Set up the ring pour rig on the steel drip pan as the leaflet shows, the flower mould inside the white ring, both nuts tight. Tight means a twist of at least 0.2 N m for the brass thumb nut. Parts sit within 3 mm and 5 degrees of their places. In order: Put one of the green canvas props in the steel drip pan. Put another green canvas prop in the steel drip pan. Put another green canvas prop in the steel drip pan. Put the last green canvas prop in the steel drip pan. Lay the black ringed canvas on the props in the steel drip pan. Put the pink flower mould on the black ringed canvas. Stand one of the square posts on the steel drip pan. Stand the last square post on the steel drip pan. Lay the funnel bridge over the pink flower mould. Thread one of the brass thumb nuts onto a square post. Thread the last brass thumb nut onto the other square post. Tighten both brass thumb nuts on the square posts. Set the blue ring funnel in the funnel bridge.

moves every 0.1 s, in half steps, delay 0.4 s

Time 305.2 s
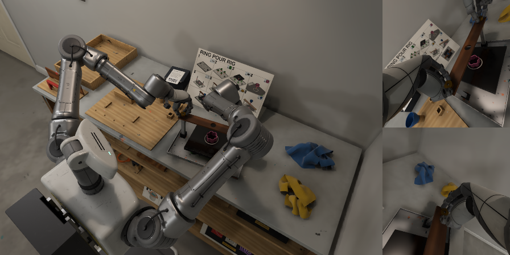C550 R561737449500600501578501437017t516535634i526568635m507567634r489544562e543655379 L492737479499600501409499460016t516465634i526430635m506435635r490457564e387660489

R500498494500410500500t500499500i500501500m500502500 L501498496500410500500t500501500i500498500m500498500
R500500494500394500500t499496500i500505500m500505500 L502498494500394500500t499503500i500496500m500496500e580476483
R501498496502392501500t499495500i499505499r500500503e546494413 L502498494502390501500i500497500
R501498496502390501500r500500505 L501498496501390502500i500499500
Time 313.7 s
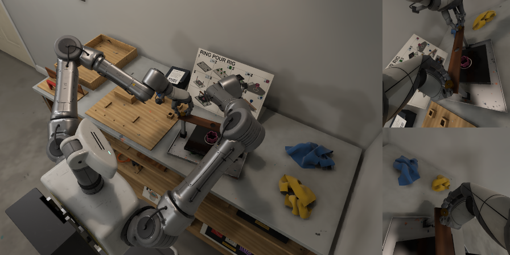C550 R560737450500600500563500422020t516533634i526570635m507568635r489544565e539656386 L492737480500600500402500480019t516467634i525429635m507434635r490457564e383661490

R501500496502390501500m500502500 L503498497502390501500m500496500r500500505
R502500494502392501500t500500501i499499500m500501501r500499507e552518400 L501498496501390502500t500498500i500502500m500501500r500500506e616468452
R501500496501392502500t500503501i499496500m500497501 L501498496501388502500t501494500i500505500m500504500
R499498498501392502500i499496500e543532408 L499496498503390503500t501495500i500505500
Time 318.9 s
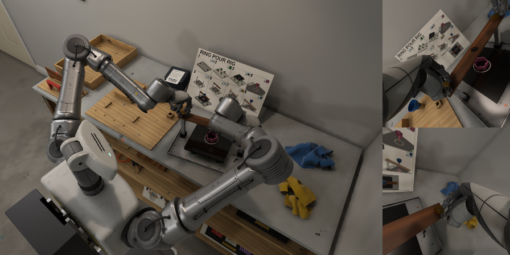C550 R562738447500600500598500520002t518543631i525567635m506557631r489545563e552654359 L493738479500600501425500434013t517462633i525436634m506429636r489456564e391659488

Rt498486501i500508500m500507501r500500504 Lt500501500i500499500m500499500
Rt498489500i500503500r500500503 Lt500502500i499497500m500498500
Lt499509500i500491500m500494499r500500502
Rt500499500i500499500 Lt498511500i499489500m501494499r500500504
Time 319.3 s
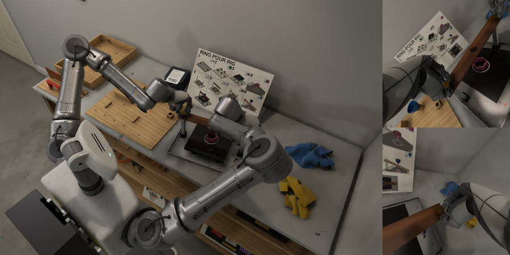C550 R562737448500600500598499519018t516536633i525570635m507569634r489543567e552654361 L493737479500600500424500435016t516464633i526435634m505427636r489456565e391659489

Rt501504500 Lt499508501i500490501m501497500r500500505
Li500497501m501501500r500500504
Lm501503500
R499498498500496500500 L499498498500496500500i500502500
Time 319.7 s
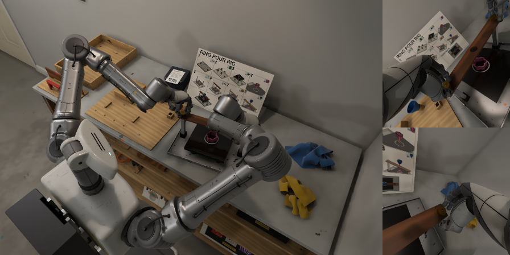C550 R561738449500600500598500519039t514521634i525577635m507576635r489543571e552654361 L492737479500600500424500435022t516466633i525431634m505425636r489456565e390659489

R499496498500482500500 L501498498500482500500r500500501
R499496496502466501500 L501496496500466500500m500501500
R502498494502446501500 L502496494500446500500
R501500496500428500500e530520440 L499498496499428502500e574474475
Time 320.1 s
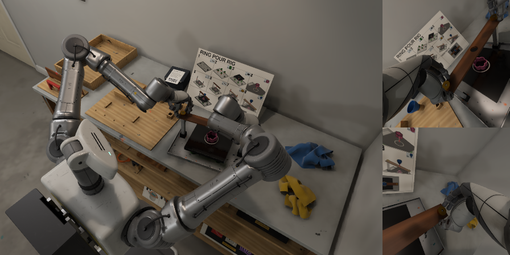C550 R561738449501600500598499519035t514525634i525576635m507576635r489543571e552654361 L492737479500600500424500435035t514475634i525423635m506423635r489456570e390659489

R501498498500420500500 L501498498501420502500
R500498500501422502500 L500498500501422502500
R500498500502436501500 L498500499501436502500
R498496501502454501500m500498500e507508477 L496498499502454501500t500498500i500501500m500502500e549490475
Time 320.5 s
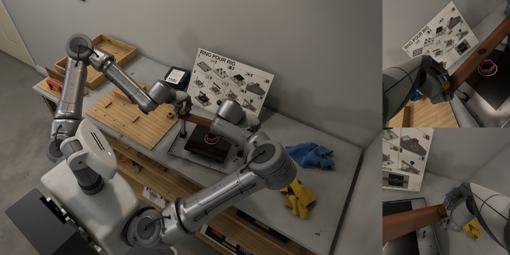C550 R561737449500600500591500542035t514525634i525576635m507576635r489543572e555656354 L492737479501600499443500418034t514475634i525424635m507424635r489456571e397658487

R496496501502476501500t501504500m500494500 L496498501502476501500t501494500i500505500m500505500
Rt501507500m500491500 Lt501491500i500508500m500508500
Rt502510501m500495500 Lt501495500i500510500m500505500
Rm500494500 Lt501496500i500505500m500501500
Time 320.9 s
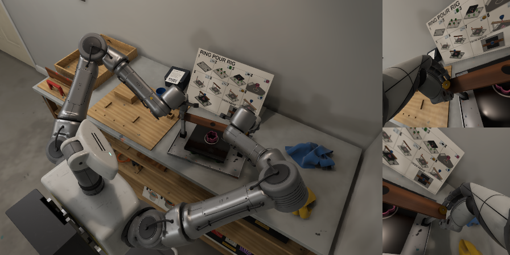C550 R562738449501600500555500584035t514525634i525576635m507576635r489543572e560660342 L493737479500600499494499400034t514475634i525424635m507424635r489456571e412653481

Rt500505498i500495499m500496498r500500499 Lt500499500i500500499m500501500
Rt501517494i499486498m499488496r500500497 Lt501486496i499504498m500507497r500500499
Rt502525490i498482496m499485494 Lt502477491i498510496m500512495r500500497
Rt502520493i499486497m499489496r500500497 L496498499t502482494i499508498m500510496
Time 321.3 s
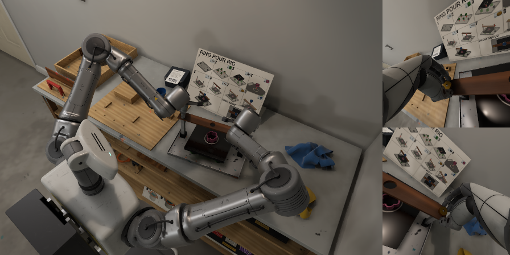C550 R561737449501600500546499589025t515531634i525576635m507568636r489543572e560660341 L493737479500600500505500400021t516468634i525431635m507430636r489456571e415652479

Rt501520493i498486496m500494498r500500497 Lt501481493i499509497m499511495r500500497
R494498498500502500500t502521492i498485496r500500497 L496498499500502500500t502477492i499511497m499514495r500500497
R494498498500516500500t502523491i497484495m500494498r500500497 L496498499500516500500t502474490i498512496m499515494r500500497
R496500499500534500500t502523491i497483495m500493497r500500497 L496498499500534500500t502479492i498509497m500512495r500500497
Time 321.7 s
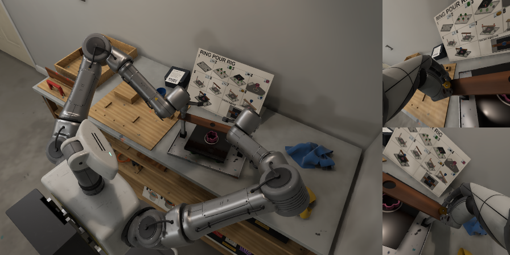C550 R562737449500600501546499589012t517538633i526572635m506560633r490543569e560660340 L493737479500600500505500400017t516465634i525433635m507431635r489456570e415652479

R494500500498556499500t501520493i497484496m500494498r500501497 L494498498500556500500t501480493i498507498r500499497
R494498500498572499500t501517494i498486496m500498499r500501497e478480562 L494498500498572499500t501478492i498508497m500514494r500499497e430522532
R493498502500580500500t500512496i498487497m499500500 L494498500499580498500t501477491i498510497m500516493r500499497
R493498504500580500500t499508497i498489497m500502501r500501498 L496498499499580498500t502474490i498512496m500517493r500499497
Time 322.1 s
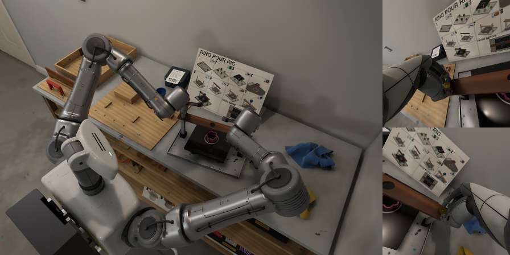C550 R562737449500600501550499587011t517538633i526572636m506559634r490543566e560660341 L493737479500600500500500400015t516464634i526435634m506431635r489456566e414652480

R493498504498566499500t499505498i498490497m500502501e469482572 L499498496499566498500t501476490i498514495e441524523
R493498504499546498500t499504499i499492498m501503502r499501499 L502500494499548498500t501477491m501514494r499499499
R496498501499524498500t499504499r499502499 L500498494498526499500t501478491i498514495m501516493
Rt500504499i499495499m500501500r500501499 L499498496498510499500t500484494i498509497m500512495r500499500
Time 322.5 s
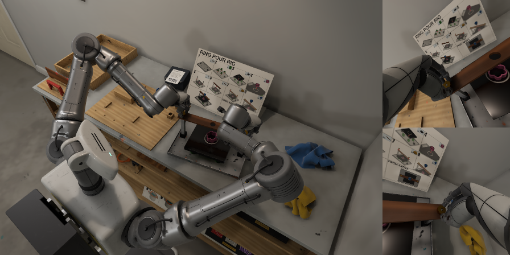C550 R562737448499600501585500553007t517540633i527572636m506555632r489544562e557657350 L492737479499600501453500412015t516463633i525433635m505431635r489455563e400656486

R498498499500502500500t500502499i499498499m500499499r501500500 Lt500494498i499502499m500504498r501500500
Rt500500499i500501500r501499501 Lt500501500i500497501m499500500
Ri500501500m500500499 Li500497501
Rt500499500i500501500m500501500 Lt500501500i500498500m501500500
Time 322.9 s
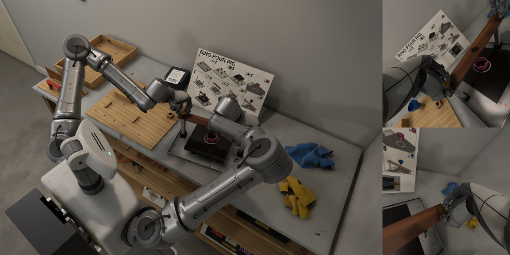C550 R561738448500600501598500520010t517538633i526571636m507557634r489546561e552654360 L492737479500600500425500434014t516462633i526435634m506430635r489454561e391659489

Ri500501500m500502500 Lt500501500i500498500m501500500
R498498499t500497500i500503500m500504501 Lt500503500i500496500m501498500
Rt499492501i500507500m500510502r500499503 Lt499509500i500492500m500494499r500501503
Rt498489501i500507500m500515502r500499506 Lt498509500i500494500m501494499r500501506
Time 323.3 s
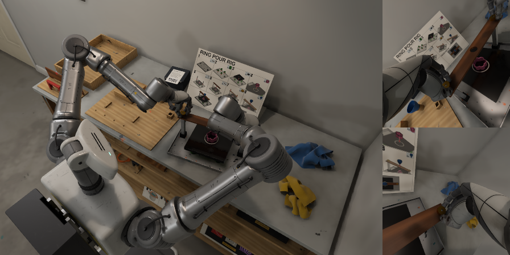C550 R561738449500600500598500519011t516537633i526572636m506556632r490546561e552654360 L492737479500600500424500435017t516464633i526433635m505428636r490454561e391660489

Rt499492501i500504500m500513502r500498507 Lm501497499
Ri500500499m500509501r500499506 Lt499503501m501501500r500501506
Rt500498500i500498500r500499504 Lr500501505
Rt500498500i500497500
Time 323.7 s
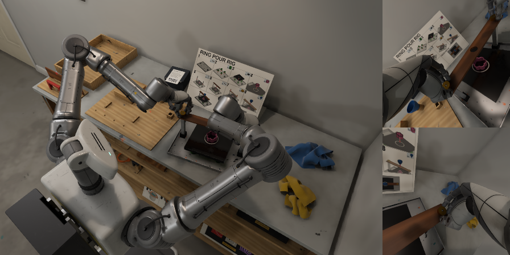C550 R561737449500600500598500519022t516532634i526577636m506564634r490545563e552654361 L492737479500600500424500435028t515470633i526427635m506424635r490455562e391660489

Rr500500502
Ri500498500 Lr500500501
Rt500501500
Rt500501500
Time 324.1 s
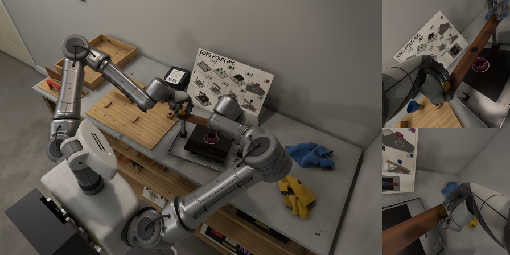C550 R561737449500600500598500519034t515526634i526578635m506575635r490543570e552654361 L492737479500600500424500435034t514475634i526425635m507424635r490456570e391660489

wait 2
R500498500500484500500 L498498499500482500500
R500498500500464500500 L498498501500464500500
R502498499500444500500 L501498498502444501500
R501496498500428500500e527518441 L501498498502428501500e574474475
R501496498502420501500 L499496498500420500500
R499498498502422501500 L497496497501422502500
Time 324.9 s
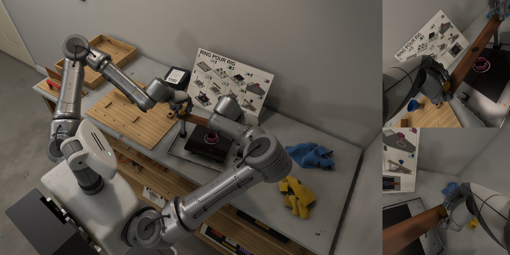C550 R561737449500600500597500523034t514526634i526576635m506575635r490543571e553654360 L492737479500600500428500431034t514475634i526425635m507424635r490456571e392659489

R498498499502436501500e515516461 L498498499501436502500e570484468
R498498501502454501500t500501500i500498500m500499500 L498500499501454502500t500498500m500501500
R496496501502476501500t501505500i500495500m500495500 L496498501502474501500t501494500i500504500m500505500
R496496499502492501500t501508500i500492500m500492500 Lt501491500i500507500m500508500
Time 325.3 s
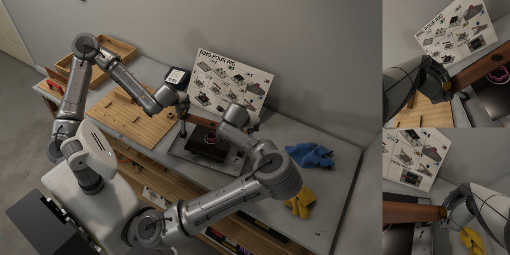C550 R561737449500600499574500567034t514526634i526576635m506575635r490543571e558658348 L492737479501600499469500405034t514475634i526425635m507424635r490456571e404655484

Rt502509500i500495500m500495500 Lt501495500i500510500m500510500
Rt501504500m500495500 Lt501496500i500504500m500505500
Rt500503500i500500499m500496500 Lt500501500i500504500m500501500
Rt500505499i499495499m500497499 Lt501487496i499503498m500505497r500500499
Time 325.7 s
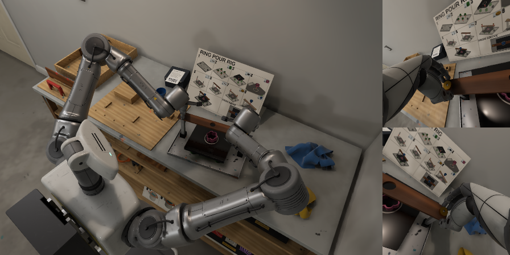C550 R561737449501600500546500589031t515527634i526574635m506574635r490543571e560660341 L492737479500600500505500400031t515473634i526426635m507425635r490456571e414652480

Rt502518494i498488497m500492496r500500497 Lt503475491i498509497m499511495r500500497
Rt502522492i498486496m500491495 Lt504468487i498512495m499514493
Rt501519493m500492496r500500497 Lt502477492i499509497m499511495r500500497
Rt501518494i498486496m500494498r500500497 Lt502479493r499500497
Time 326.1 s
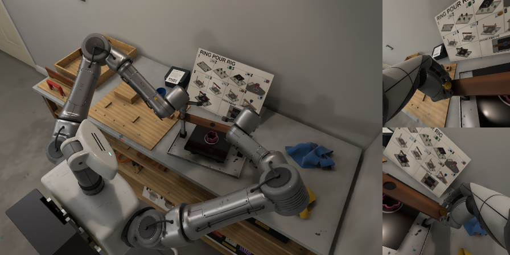C550 R561737449500600501546499589019t516533634i526571636m506567635r490543571e560660341 L492737479500600500505500400020t515469635i526433635m507432636r490456571e414652479

Rt501517494r500500497 Lt501479493r499500497
R496498501500502500500t501517494m500496499r500500497 L496498499500502500500t501479493r500500497
R496498501500516500500t501518494r500500497 L496498499500516500500t501480494i498508498m500511496r500499497
R496498499500534500500t501519493i498486496m500495498r500501497 L496500499500534500500t501481494r500499497
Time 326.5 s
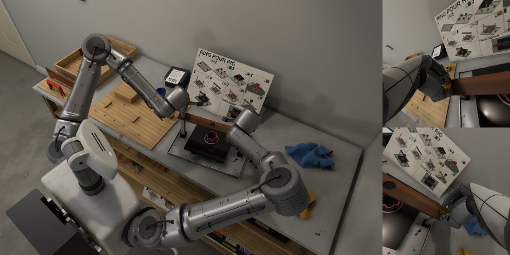C550 R561737449500600501546499589014t516536633i526570636m507564633r490543569e560660341 L492737479500600500505500400016t516466634i526434634m506432635r490456568e414652479

R496500499498556499500t501521492i497485495r500501497e488488542 L496500501498556499500t501481494r500499497
R496500501498574499500t501521492 L496500501498572499500t501479493i499510497m500511495
R496500501498580499500t501520493i496486496r499501498 L496500501498580499500t501478492i499511496m501512495r500499498e424526532
R498500499499578498500t501519493m500497499 L498500499498580499500t501476491i498513495
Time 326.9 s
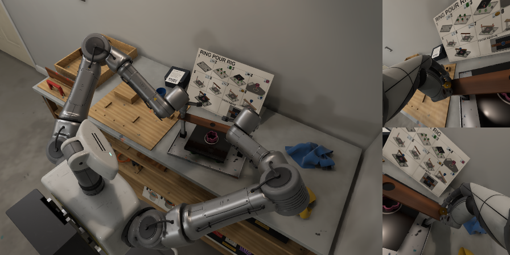C550 R562737449500600501550499587015t516536634i526569636m507564634r490543565e560660341 L492737479500600501500501400016t516466634i526434635m506432635r489456564e413652480

R498500499499566498500t501519494r499501499e470482568 L501498498501566498500t501477492m500509496r500499499
R500498500500548500500t501518494r500502499 L501498496499546498500t501478492m500509496
R501498498500526500500t501517494 L504498495499524498500t501479492
Rt501513496i498490497m500497499r500501500 Lt500484495i498511497m501506498
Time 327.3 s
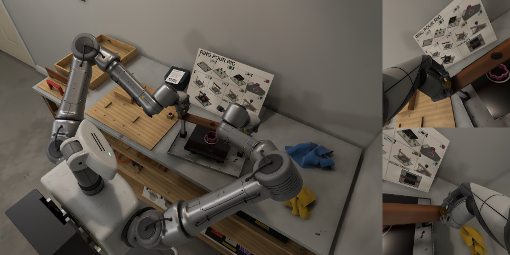C550 R561737449499600501585500553015t516535634i527570636m507563634r490545562e557657351 L492737479499600500453500412016t516465634i526432635m506435634r489455561e400656486

Rt500504499i499497499m500499500r500499500 Lt500494498i500504499m500502499
Rt500499500i500501500m500501500r500499501 Lt500501500i500499500m500499500
Rm500502500 L504498495500502500500
Ri500501500m500503500 Li500499500m501499500
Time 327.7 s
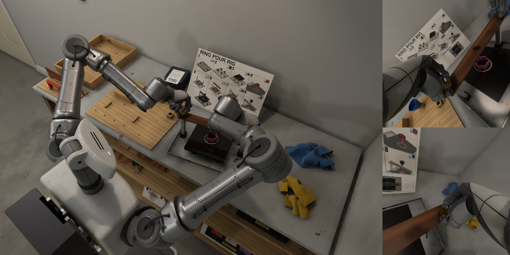C550 R561737450500600501598500520014t516536634i526569636m507563634r489547560e553654360 L492738480500600500425500434015t516465634i525432635m505435634r489454560e391660489

Rt500500499i500501500 Lt500500499i500499500
Rt500498500i500503500m500504501 Lt500502500i500496500m500499499
Rt499494500i500506500m500508501r500499503 Lt499506500i500493500m500494499r500501503
Rt499492500i499507499m500509500r500499505 Lt499507500i500495500m501492500r500502506
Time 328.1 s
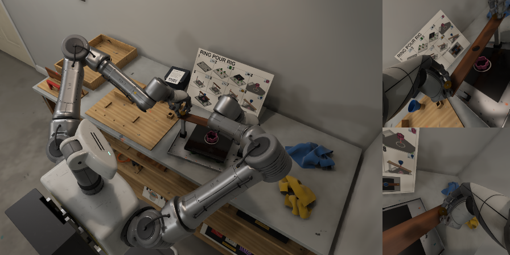C550 R561737449500600501598500519017t516534634i526571636m507563634r489546561e552654361 L492737480500600500424500435019t516467634i526431635m505433635r489454560e390660489

Ri499503499m500507500r500498507 Lt499505500r500503507
Rt500497500r500499506 Lt500502500m501497501r500502507
Ri500499500r500499505 Lr500501505
Ri500499500
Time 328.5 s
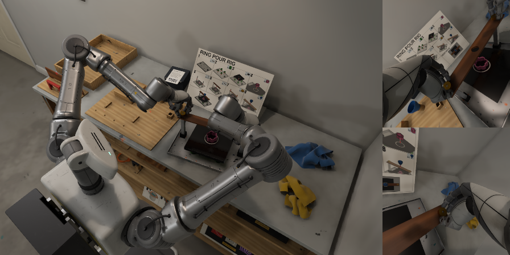C550 R561737449500600501598500519023t515531634i526573636m507569635r489546562e552654361 L492737479500600500424500435025t515470634i526427635m505430634r489454561e391660489

Lm500501500r500500502
hold
hold
hold
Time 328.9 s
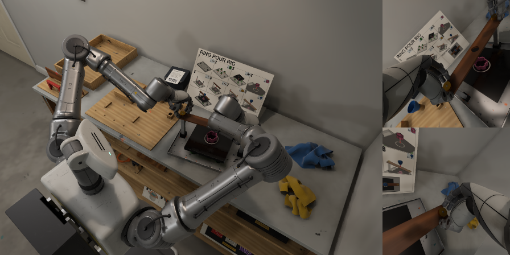C550 R561737449500600501598500519035t514525634i525577635m507575635r489544570e552654361 L492737479500600500424500435034t514475634i526425635m507424635r489457569e391660489

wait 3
R499498496500484500500 L499498498500484500500
R501498496500464500500 L501498496500464500500
R502498494500444500500e522514452 L502498494500444500500e557480481
R501498496500428500500 L501498496500428500500
R501496496500422500500 L501496496500420500500
R501498498502422501500e524522445 L499498498501422502500e583476466
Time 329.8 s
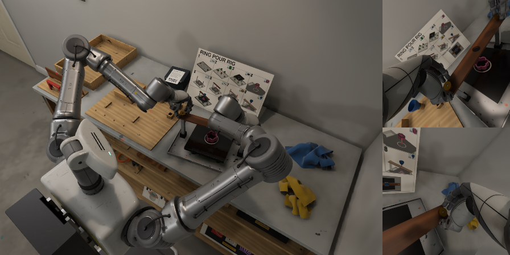C550 R561737449500600500597500524034t514525634i525576635m507575635r489544571e553655360 L492737480500600500427500431034t514475634i526425635m507425635r489457571e392660489

R498498499502436501500 L498500499501436502500
R498498499502454501500i500499500m500499500 L498498499502454501500t500499500i500501500m500501500
R496498501502476501500t501504500i500496500m500496500 L496498499502476501500t501496500i500505500m500505500
Rt501507500i500492500m500492500 Lt501493500i500508500m500508500
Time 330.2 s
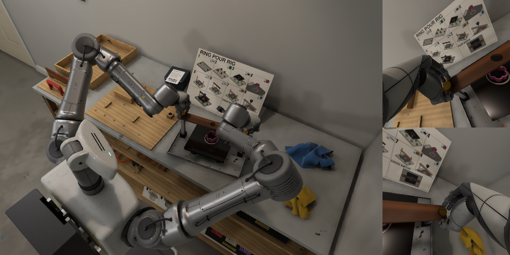C550 R561737449500600499574500567034t514525634i525576635m507575635r489544571e558658348 L492737479501600499469499405034t514475634i526425635m507425635r489457571e404655484

Rt502510500i500490500m500490500 L496498499499498502500t502490500m500505500
Rt500503500i500498500m500499500 Li500505500m500505500
Rt501512497i499495498m500496498r500500498 Lt500502500i500501500m500501500
Rt502521492i498489496m499493496r500500497 Lt500491497i499505498m500507497r500499499
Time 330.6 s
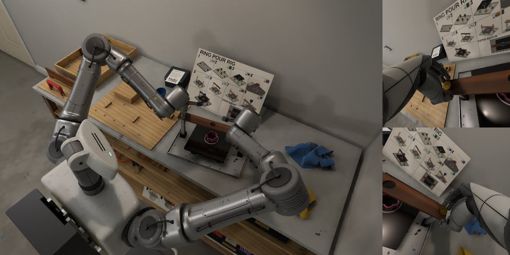C550 R562737449501600500546500589032t515526634i525575635m507574635r489544571e561660341 L493737479501600500504500400032t515474634i526426635m507426635r489457571e414652480

Rt502525490i498487495m499489495r500500497 Lt502478492i498511496m499513494r500500497
Rt502522492i498486496m499491497r500500497 Lt503468487i498515494m499517492
Rt501518494m500495499r500500497 Lt503470487r500500497
R496496499500502500500t501518494i498485496m501498500r500500497 L496498499501504498500t503470487i498514495m500518492r500500497
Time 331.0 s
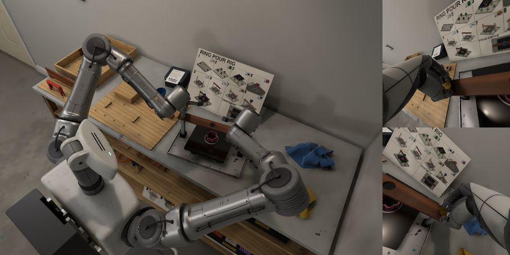C550 R562737449500600500546499589019t516534634i526570635m507568634r489544571e561660341 L493737479500600500505500400020t516468634i526433635m507431636r489457571e415652480

R496498499500516500500t501519493i498483495m501497499r500501497 L496498499501516498500t503471488r500500497
R496498499500534500500t501519493m500497499r500501497 L496500499500534500500t502471488r500500497
R496498499500554500500t501520493m500496499r500501497e486486542 L496500499500556500500t501478492i498510496m499515494r500499497e452514523
R496498499498572499500t501522492i496483494r500501497 L496500499498572499500t501480493i498509497m499513495r500499497
